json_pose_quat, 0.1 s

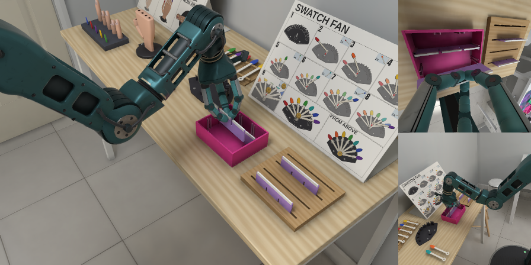R 522 -119 883, -12 -40 -91, -69 -62 36, 0, tips 0 -7 151, 6 3 152, -9 5 153. Base. Camera -47 -508 1474, 55 47 -69, 62 -78 -4
{"arm": {"position": [0.522, -0.119, 0.883], "rotation": [0.212, 0.901, -0.379, 0.023], "gripper": 0.000, "thumb": [0.000, -0.007, 0.151], "index": [0.006, 0.003, 0.152], "middle": [-0.009, 0.005, 0.153]}, "base": [0.000, 0.000, 0.000]}

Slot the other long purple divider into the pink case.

{"arm": {"position": [0.523, -0.120, 0.876], "rotation": [0.220, 0.901, -0.373, -0.002], "gripper": 0.013, "thumb": [0.000, 0.008, 0.141], "index": [-0.016, -0.009, 0.134], "middle": [0.016, -0.009, 0.134]}}
